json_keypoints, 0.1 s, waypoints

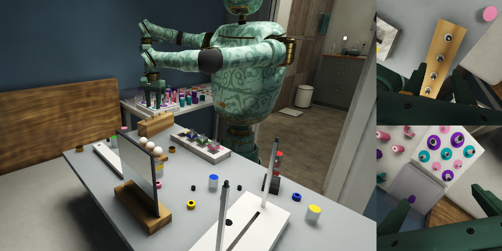R 377 -465 1055, -1 0 -100, 42 91 0, 110. L 504 -67 936, 0 1 -100, 55 -84 -1, 45. Base. Camera 854 868 1275, -46 -79 -41, -87 49 2
{"right": {"points": [378.2, -465.9, 1175.2, 349.6, -524.4, 1055.3, 404.3, -406.4, 1055.2]}, "left": {"points": [503.5, -67.7, 1055.5, 521.3, -94.0, 935.4, 486.0, -39.8, 935.7]}, "base": [0.0, 0.0, 0.000]}

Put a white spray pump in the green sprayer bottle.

{"right": {"points": [377.9, -465.2, 1174.9, 349.4, -523.7, 1054.9, 404.2, -405.8, 1054.8]}, "left": {"points": [503.4, -65.4, 1051.5, 522.3, -92.3, 931.7, 486.9, -38.1, 931.4]}}
